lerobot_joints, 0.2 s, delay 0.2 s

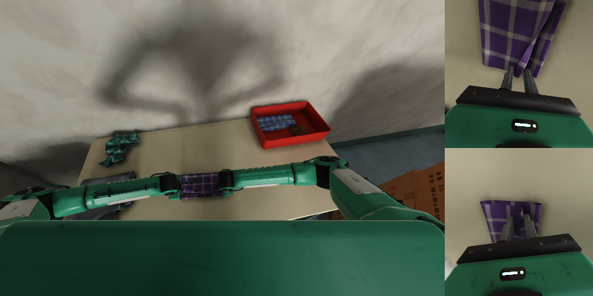R joints 49 20 -101 100 -148 74 167, 428 -11 33, 24 3 -97, -93 -27 -24, 24. L joints 35 49 -86 112 27 -68 -10, 410 223 32, 23 2 -97, -97 -7 -23, 23. Torso joints 836. Base. Head 0 54. Camera 127 1 817, 58 0 -82, 0 -100 0
{"right_j1.pos": 49.2, "right_j2.pos": 20.5, "right_j3.pos": -100.8, "right_j4.pos": 100.0, "right_j5.pos": -148.2, "right_j6.pos": 74.0, "right_j7.pos": 167.1, "right_grip.pos": 21, "left_j1.pos": 35.2, "left_j2.pos": 49.1, "left_j3.pos": -85.6, "left_j4.pos": 112.2, "left_j5.pos": 27.1, "left_j6.pos": -67.8, "left_j7.pos": -10.4, "left_grip.pos": 21, "t1.pos": 836.4, "forward.pos": 0.0, "left.pos": 0.0, "turn_left.pos": 0.0, "pan.pos": 0.0, "tilt.pos": 54.5}

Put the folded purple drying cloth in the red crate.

{"right_j1.pos": 50.7, "right_j2.pos": 19.5, "right_j3.pos": -97.9, "right_j4.pos": 95.3, "right_j5.pos": -131.1, "right_j6.pos": 74.4, "right_j7.pos": 158.8, "right_grip.pos": 41, "left_j1.pos": 38.8, "left_j2.pos": 47.7, "left_j3.pos": -84.7, "left_j4.pos": 108.0, "left_j5.pos": 45.4, "left_j6.pos": -70.6, "left_j7.pos": -19.0, "left_grip.pos": 41, "t1.pos": 836.0, "forward.pos": -0.2, "left.pos": 0.1, "turn_left.pos": 0.0, "pan.pos": -0.1, "tilt.pos": 54.5}
